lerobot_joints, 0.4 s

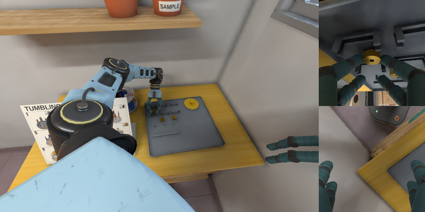R joints -46 147 64 111 -56 80 139, 402 -98 1161, 0 0 -100, -29 96 0, 112, tips 19 -66 131, 19 66 131, -19 66 131, -19 -66 131. L joints 69 58 -104 50 -59 88 -61, 391 444 854, -40 -40 -83, 71 -70 0, 23, tips 18 20 131, 19 -20 131, -19 -17 131, -19 17 131. Torso joints 771. Base. Head 49 50. Camera 104 60 1467, 42 49 -77, 76 -65 0
{"right_j1.pos": -45.9, "right_j2.pos": 146.7, "right_j3.pos": 64.3, "right_j4.pos": 110.6, "right_j5.pos": -55.8, "right_j6.pos": 80.0, "right_j7.pos": 138.7, "right_grip.pos": 100, "right_thumb_x.pos": 18.6, "right_thumb_y.pos": -65.9, "right_thumb_z.pos": 131.2, "right_index_x.pos": 18.6, "right_index_y.pos": 65.7, "right_index_z.pos": 131.2, "right_middle_x.pos": -18.6, "right_middle_y.pos": 65.7, "right_middle_z.pos": 131.2, "right_ring_x.pos": -18.6, "right_ring_y.pos": -65.7, "right_ring_z.pos": 131.2, "left_j1.pos": 68.6, "left_j2.pos": 58.3, "left_j3.pos": -103.8, "left_j4.pos": 49.7, "left_j5.pos": -58.5, "left_j6.pos": 87.6, "left_j7.pos": -61.1, "left_grip.pos": 21, "left_thumb_x.pos": 18.5, "left_thumb_y.pos": 19.6, "left_thumb_z.pos": 131.2, "left_index_x.pos": 18.6, "left_index_y.pos": -20.1, "left_index_z.pos": 131.5, "left_middle_x.pos": -18.6, "left_middle_y.pos": -17.4, "left_middle_z.pos": 131.3, "left_ring_x.pos": -18.6, "left_ring_y.pos": 17.5, "left_ring_z.pos": 131.2, "t1.pos": 771.2, "forward.pos": 0.0, "left.pos": 0.0, "turn_left.pos": 0.0, "pan.pos": 49.4, "tilt.pos": 49.9}

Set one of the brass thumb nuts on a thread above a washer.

{"right_j1.pos": -45.9, "right_j2.pos": 146.7, "right_j3.pos": 64.3, "right_j4.pos": 110.6, "right_j5.pos": -55.8, "right_j6.pos": 80.0, "right_j7.pos": 138.7, "right_grip.pos": 100, "right_thumb_x.pos": 18.6, "right_thumb_y.pos": -65.8, "right_thumb_z.pos": 131.2, "right_index_x.pos": 18.6, "right_index_y.pos": 65.7, "right_index_z.pos": 131.2, "right_middle_x.pos": -18.6, "right_middle_y.pos": 65.7, "right_middle_z.pos": 131.2, "right_ring_x.pos": -18.6, "right_ring_y.pos": -65.7, "right_ring_z.pos": 131.2, "left_j1.pos": 68.7, "left_j2.pos": 58.4, "left_j3.pos": -103.8, "left_j4.pos": 49.8, "left_j5.pos": -58.6, "left_j6.pos": 87.7, "left_j7.pos": -61.1, "left_grip.pos": 4, "left_thumb_x.pos": 18.5, "left_thumb_y.pos": 4.3, "left_thumb_z.pos": 125.5, "left_index_x.pos": 18.6, "left_index_y.pos": 1.3, "left_index_z.pos": 122.3, "left_middle_x.pos": -18.6, "left_middle_y.pos": 1.2, "left_middle_z.pos": 122.8, "left_ring_x.pos": -18.6, "left_ring_y.pos": -1.2, "left_ring_z.pos": 122.8, "t1.pos": 771.2, "forward.pos": 0.0, "left.pos": 0.0, "turn_left.pos": 0.0, "pan.pos": 49.3, "tilt.pos": 49.9}
